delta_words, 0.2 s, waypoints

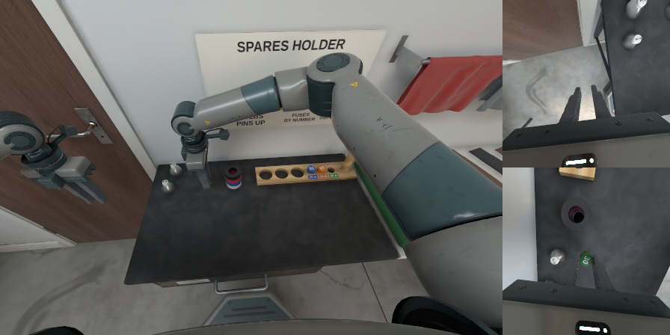R -156 552 401, 0 100 0, 8 0 -100, 30. L -469 511 303, 1 100 1, 100 -1 3, 26. Base. Head -4 50. Camera 1424, 0 77 64, 100 0 0

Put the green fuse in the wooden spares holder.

R right 19 up 31 near 7 tipaway 0 close 3 L right 0
